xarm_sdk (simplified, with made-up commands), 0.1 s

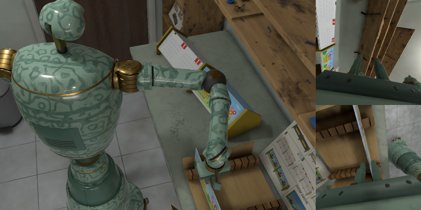R -198 -580 163, 9 2 -100, -40 92 -2, 18. L 380 -49 152, 29 -71 64, -23 60 77, 36. Base. Camera -908 -519 1357, 66 12 -74, 16 -99 -2
right.set_servo_cartesian([-197.8, -579.9, 162.5, -179.1, 5.3, -156.3])
right.set_gripper_position(139)
left.set_servo_cartesian([380.4, -49.2, 151.9, 50.2, 0.5, 21.9])
left.set_gripper_position(278)
base.move(0.0, 0.0, 0.0)

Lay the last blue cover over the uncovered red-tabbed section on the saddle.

right.set_servo_cartesian([-198.5, -579.8, 131.2, -179.1, 4.8, -156.4])
left.set_servo_cartesian([380.7, -49.2, 151.8, 50.2, 0.6, 21.9])
base.move(0.1, 0.0, 0.0)
